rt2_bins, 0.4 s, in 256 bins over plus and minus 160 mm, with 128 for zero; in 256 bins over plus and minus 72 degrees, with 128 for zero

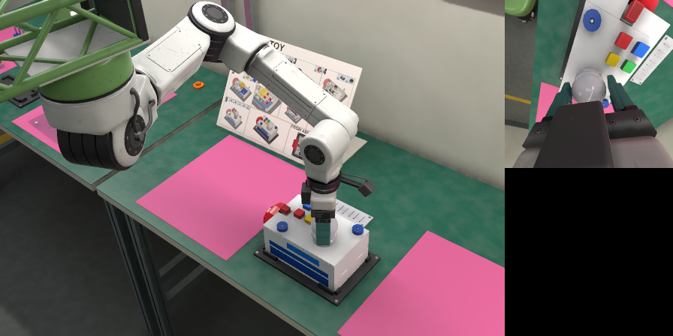R 708 -100 132, 0 0 -100, 72 69 0, 68. Base. Camera 84 -771 1068, 43 64 -64, 79 -61 -8

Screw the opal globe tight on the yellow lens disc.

0 128 128 128 128 128 144 72 128 128 128
